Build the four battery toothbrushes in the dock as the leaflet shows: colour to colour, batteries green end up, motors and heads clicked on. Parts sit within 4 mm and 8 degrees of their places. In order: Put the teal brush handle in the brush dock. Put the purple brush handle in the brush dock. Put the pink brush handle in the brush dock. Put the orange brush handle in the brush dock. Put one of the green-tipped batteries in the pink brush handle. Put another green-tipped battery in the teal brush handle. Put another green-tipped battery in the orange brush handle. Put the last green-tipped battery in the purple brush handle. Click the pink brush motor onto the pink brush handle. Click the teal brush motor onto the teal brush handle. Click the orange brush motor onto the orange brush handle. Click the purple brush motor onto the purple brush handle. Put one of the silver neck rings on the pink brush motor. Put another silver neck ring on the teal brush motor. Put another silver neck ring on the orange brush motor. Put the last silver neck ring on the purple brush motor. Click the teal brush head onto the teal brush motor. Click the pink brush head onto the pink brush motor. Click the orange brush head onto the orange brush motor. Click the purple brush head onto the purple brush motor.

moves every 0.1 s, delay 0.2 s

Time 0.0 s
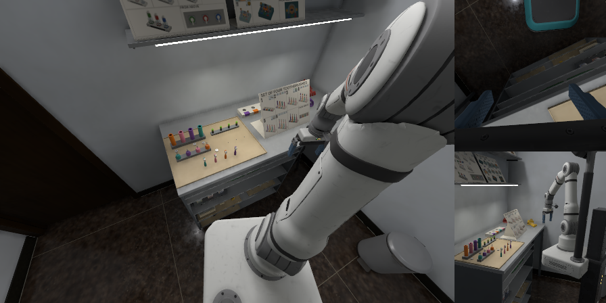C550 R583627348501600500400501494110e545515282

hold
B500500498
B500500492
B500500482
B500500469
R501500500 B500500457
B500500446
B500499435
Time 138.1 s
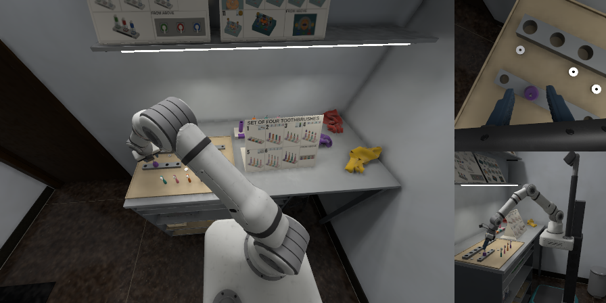C550 R398671376477592532582500557046e468558314

R501523500
R500514500
R500507499
hold
R500500500
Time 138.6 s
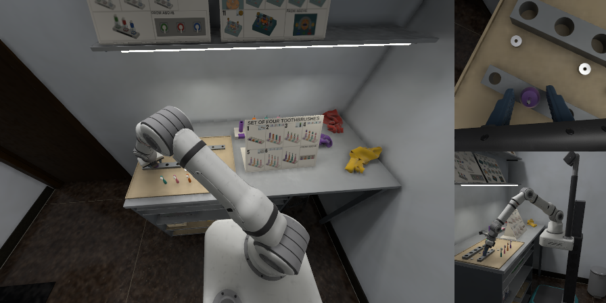C550 R398681376477592532582500557046e465564317

R500500500500500500460
R500500500500500500460
R500499500500500500460
R500499500500500500461
hold
hold
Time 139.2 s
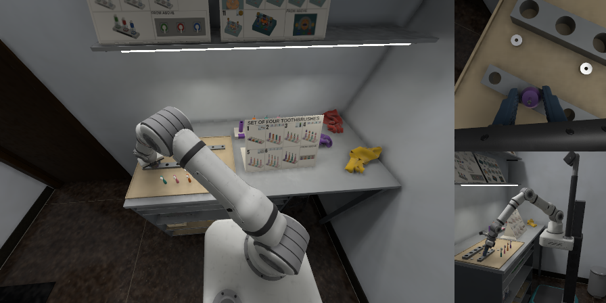C550 R398681376477592532582500558028e465564317

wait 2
R500491500
R501481500
R504472502
R510470505500502500500
R522475513500504500500
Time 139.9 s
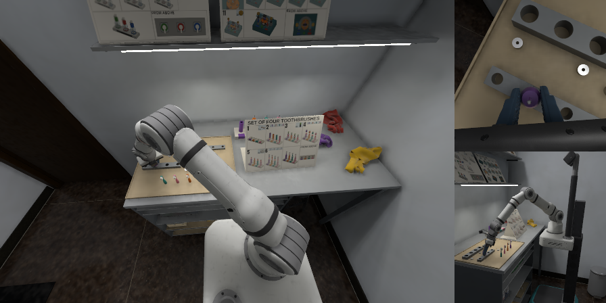C550 R398676376477592532582500558028e468559315

R536483520500506499500
R545489525500508499500
R547491526500509500500
R548492527500509500500
R549492527500509500500
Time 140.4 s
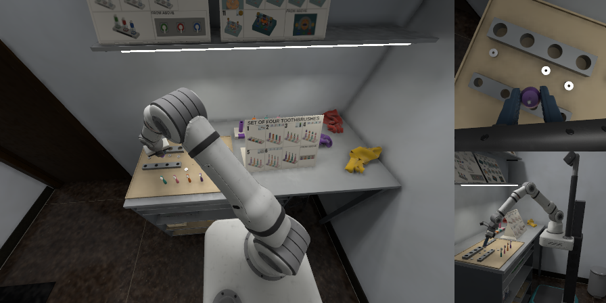C550 R415666385481592535587500549028e479550318

R549493527500510500500
R548492527500510499500
R548493527500510499500
R548492527500510500500
R549492526500510500500
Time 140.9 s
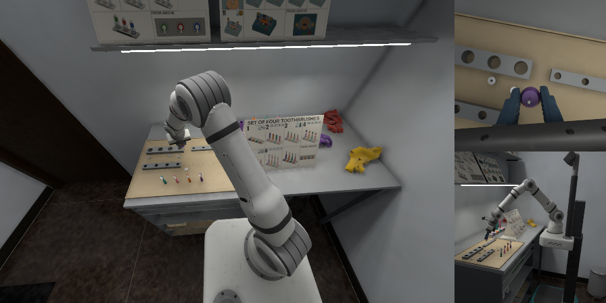C550 R442662400487592537595500532028e492545324

R549492526500510499500
R548493527500510499500
R548492527501510500500
R549492527501510500500
R549492526500509500500
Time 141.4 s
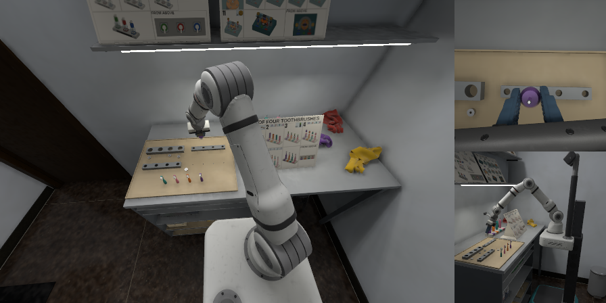C550 R468658414494592539599500514028e505543329

R548493527500509499500
R548492527500510499500
R549492526500510500500
R549492526501509500500
R549493526500509499500
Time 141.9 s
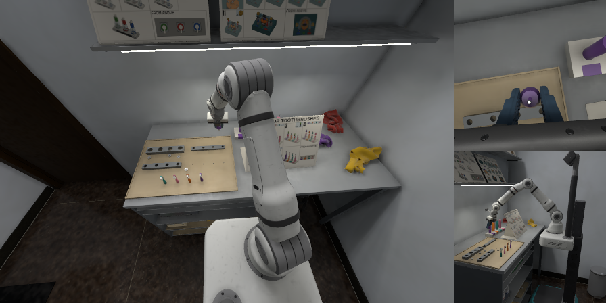C551 R495654428502592539600500496028e516544335

R547493526500509499500
R544493525500508500500
R539495521501507500500
R527502514501505500500
R514508508
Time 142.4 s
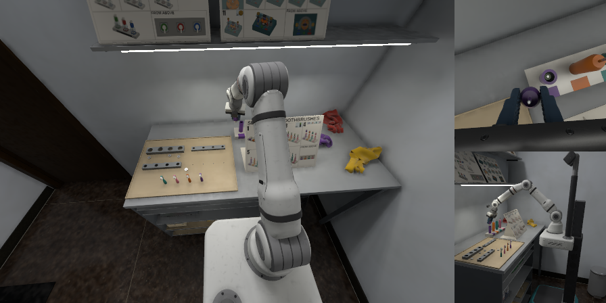C550 R521650442508592538598500480028e527548341

R505508503
hold
hold
hold
R500504500
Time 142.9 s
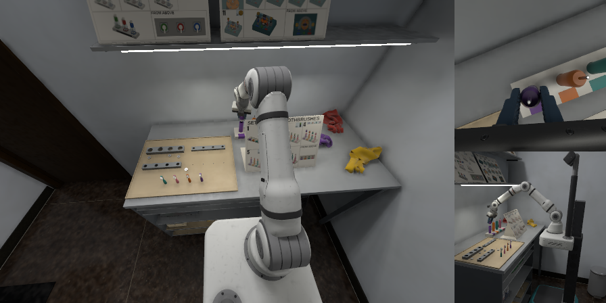C550 R527653445509592539597500477028e528550344

R500509500
R500512500
R500513500
R500512499
R500509500
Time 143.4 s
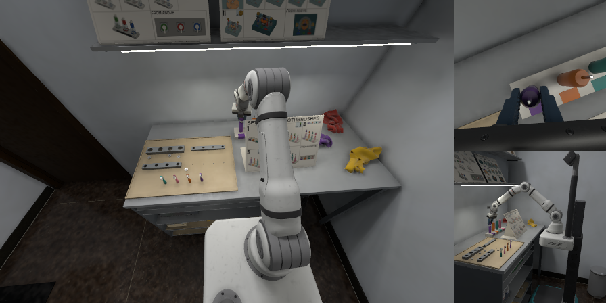C550 R527657445509592539597500477028e528553345

R500505500
hold
hold
hold
R500505500
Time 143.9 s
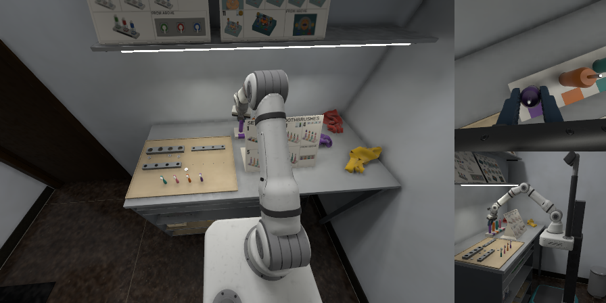C550 R527659445509592539597500477028e528554346

R500509500
R500512499
R500514499
R500514500
R500513500
R500509500
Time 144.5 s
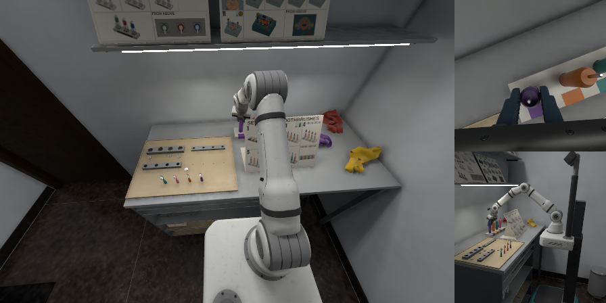C550 R526660446509591540597500477028e528554347

R500504499
R500499499
R500495499
hold
hold
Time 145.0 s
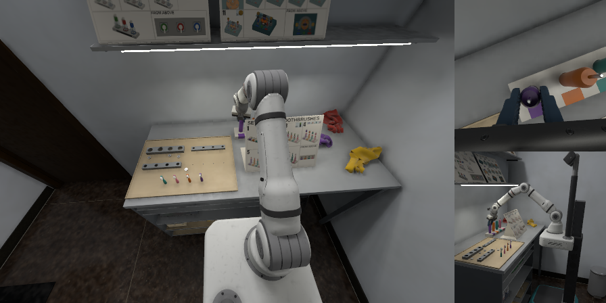C551 R526659445509592539597500477028e528553346

R500502500
R500505500
hold
R500502499
hold
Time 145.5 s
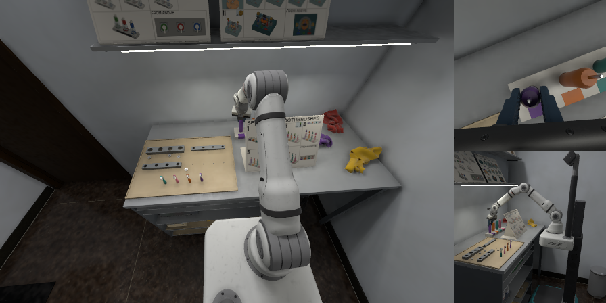C550 R527660445509592539597500477028e528554346

hold
R500502500499500500518
hold
hold
R500500500
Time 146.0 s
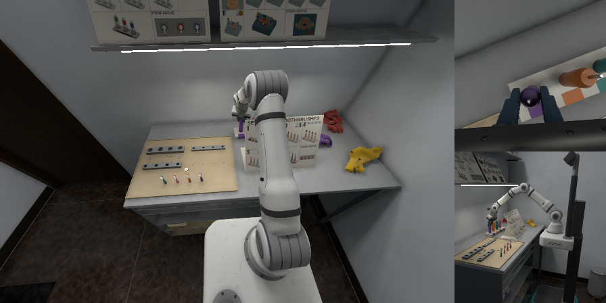C550 R527660445509592538597500477034e528554346

hold
hold
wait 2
R500487500
R499475499
R495470494
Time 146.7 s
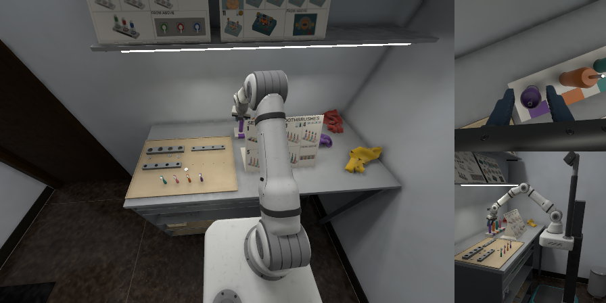C551 R527660445509592538597500477046e528553346

R489474489
R478488480499499500500
R468503471498498500497
R462511466499498500500
R460513465499498501500
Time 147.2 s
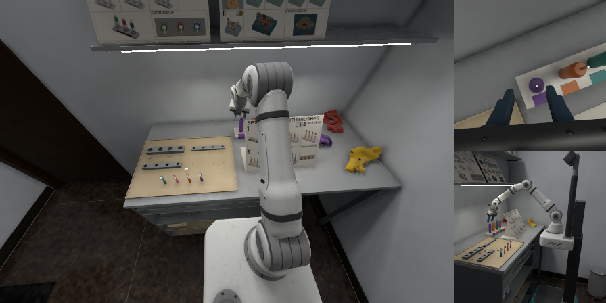C550 R519649439509592538598500478046e524545338

R460514464498497501500
R461514464498496500496
R460515464498496500500
R460514464498496501500
R461513464498496501500
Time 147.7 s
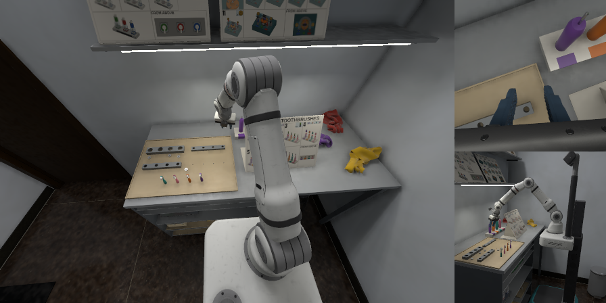C550 R498656420506593536599500483039e514541331

R461514464498496500497
R460514464499496500500
R460514464499495500500
R461514464498495501500
R461514464498495501497
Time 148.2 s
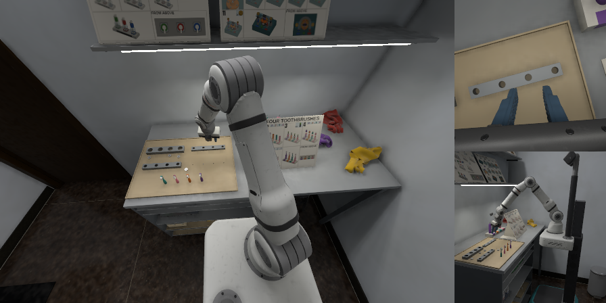C551 R476664400503594534600500491036e502540325

R460514464498494500500
R460514464498494500500
R461514465498494500500
R464513467498495500500
R471510474499496501500
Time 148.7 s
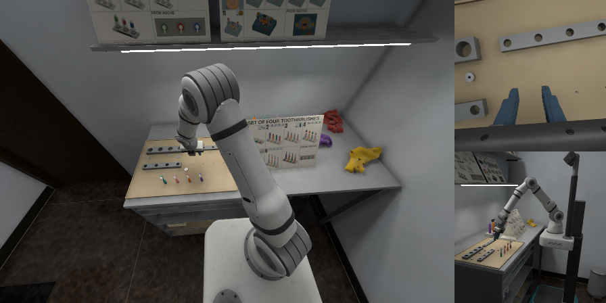C550 R454672381500595531600500502033e489543319

R480506482499497501497
R491503491
hold
R500500500
hold
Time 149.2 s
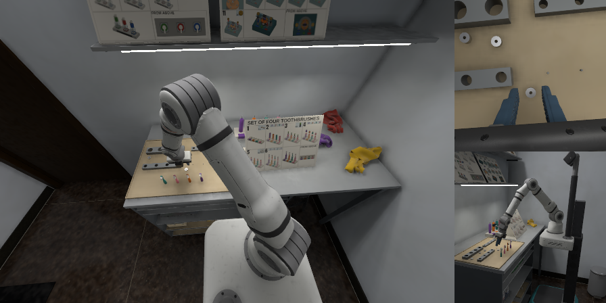C550 R442676371498596530600500507030e483545316

hold
hold
R500508500
R500517500
R500521500
R500521500
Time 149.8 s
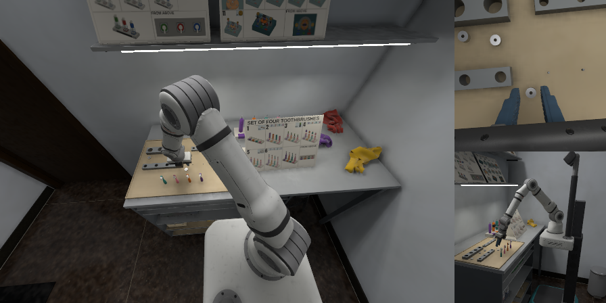C550 R442679371497596529600500507030e481547317

R500516500
R500511499
R501505499
R501502500
R500500500
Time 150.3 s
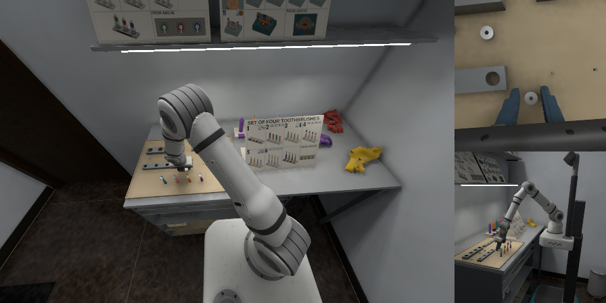C550 R442687371497596529600500507030e478552320

R500500500500500500470
hold
hold
hold
hold
hold
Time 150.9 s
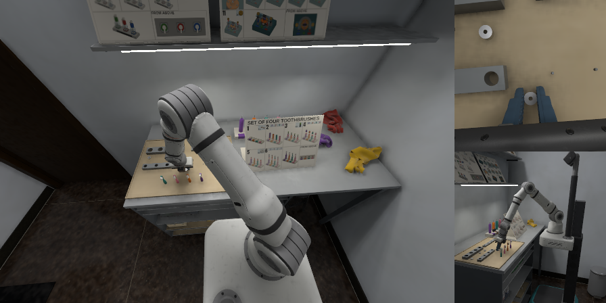C550 R442687371497596529600500507017e478552320

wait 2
R500489500
R501477501
R505465506500501500500
R511460513500502500500
R521466524500504500500
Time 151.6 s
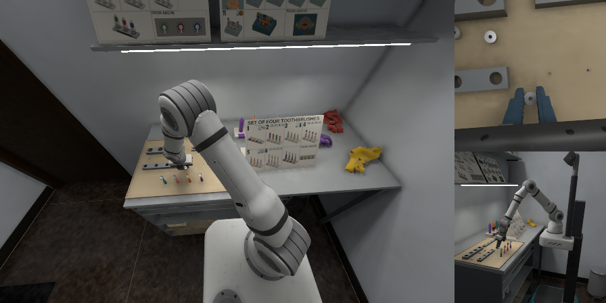C550 R443678372497595530600501507017e483546317

R530477534500506499500
R534485540500507499500
R536488541500508500500
R539489540500508500500
R540489539501507500500
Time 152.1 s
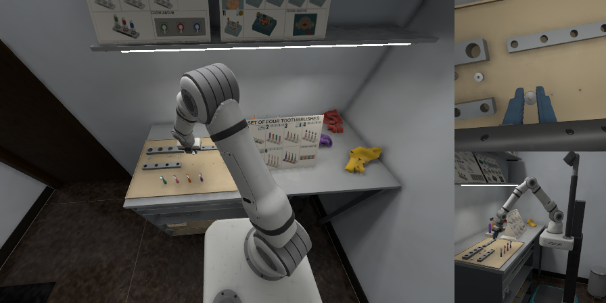C551 R459666390501596529600500496017e495541321

R541489537501507500500
R541489535500507500500
R543489534500506499500
R544489533500506499500
R545489532501506500500
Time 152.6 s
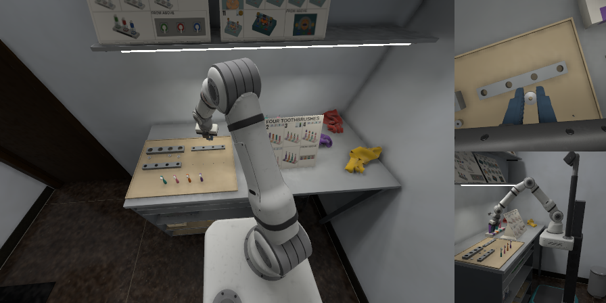C550 R482660410505596529599500483017e507542329

R546489530501506500500
R547489528500506500500
R548489527500506499500
R548489526500506499500
R549489524500506500500
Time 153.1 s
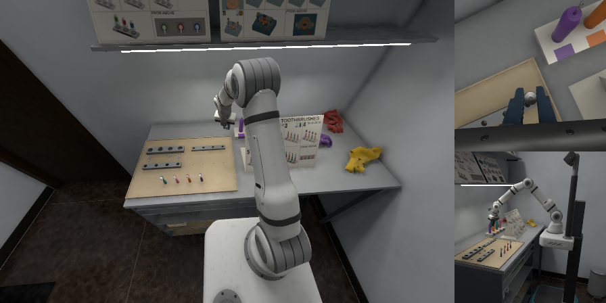C550 R507654426508596528596500472017e519544336

R550489522500506500500
R551489520501506499500
R551489519501505499500
R552489517500505500500
R553489516500505500500
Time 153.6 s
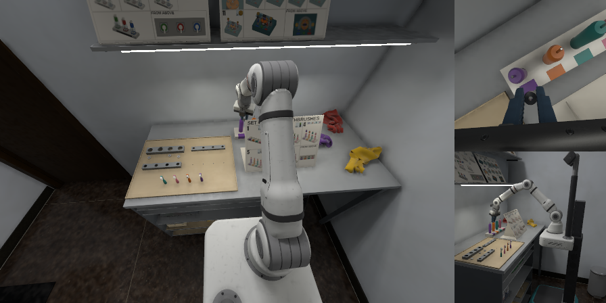C550 R535648437512595528592500461017e532546340

R553489515500505500500
R553489513500505500500
R554490511500505499500
R554489510501505499500
R553490509500505500500
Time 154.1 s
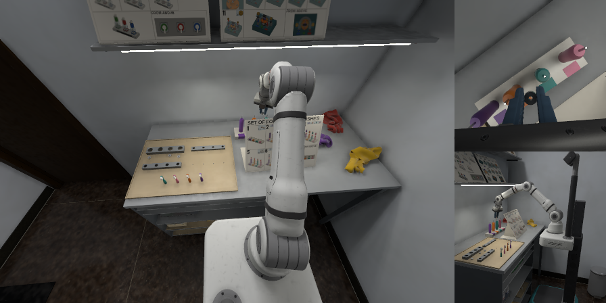C551 R564642445514596526588500453017e545551344

R546495507500504500500
R537503505500503500500
R523512503
R511517501500501499500
R503512500
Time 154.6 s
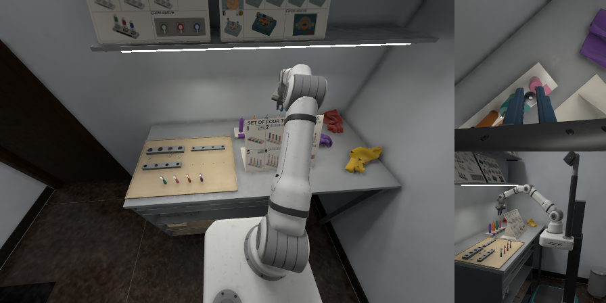C550 R586642448515596525585500447017e555559348

hold
hold
hold
R500504500
R500507500
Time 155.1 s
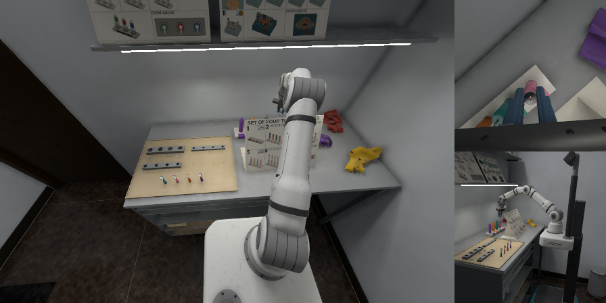C550 R587645448517595525585499447017e556560348

R500508500
R500507500
hold
hold
hold
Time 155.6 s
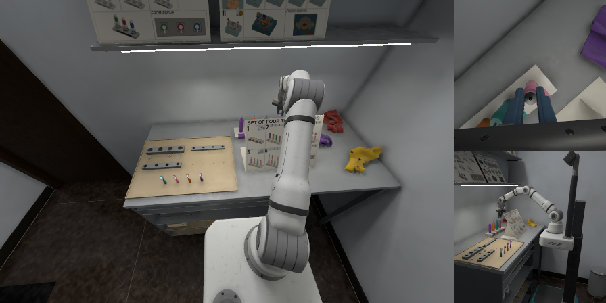C551 R587649448517595525585499447017e556561349

R500506499
R500512500
R500512500
R500508500
R500504500
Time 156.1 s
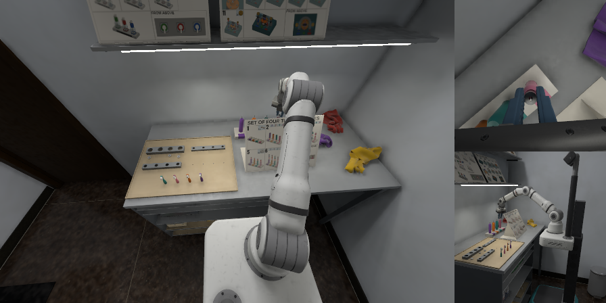C551 R587653448516596525585499447017e556562350

hold
hold
hold
R500499499501500500513
hold
hold
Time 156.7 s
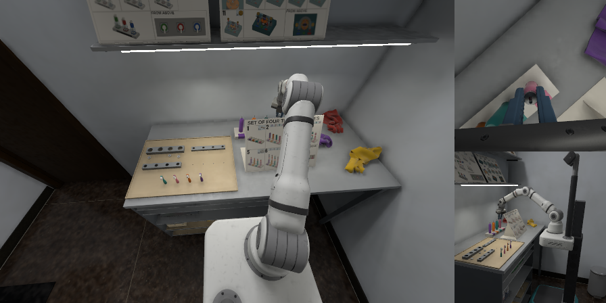C550 R587654448517595525585499447017e556563350

hold
hold
R500500500
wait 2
R500488500
R497475499
R488468498500499500500
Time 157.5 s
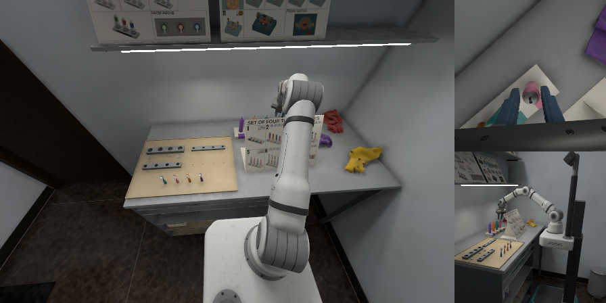C551 R587653448516595525585500447030e556562349

R477470496500497500500
R463483494500495500500
R453498492500494500500
R448507491500493500500
R447509490500492500500
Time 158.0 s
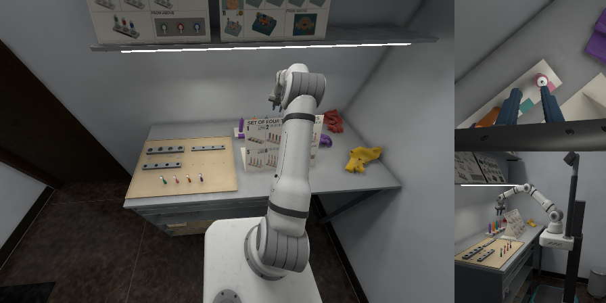C550 R575641446515595527587500451030e548553345

R447509489500492500500
R446509488500492500500
R446509488500492500500
R447509487501492500500
R448509486501492500500
